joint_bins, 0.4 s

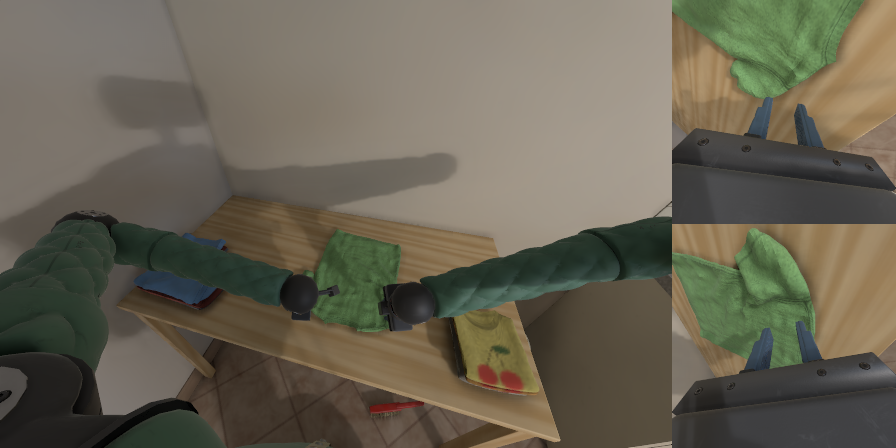R joints 89 33 -124 135 -144 67 8, 524 -34 909, 39 17 -91, -85 -31 -42, 33. L joints 64 55 -102 141 30 -92 15, 497 214 896, 41 17 -90, -88 -19 -44, 32. Torso joints 788. Base. Camera 145 23 1555, 73 19 -66, 25 -97 0

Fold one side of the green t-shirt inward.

150 107 129 99 184 110 73 86 126 142 146 123 159 147 149 88 129 128 128 128
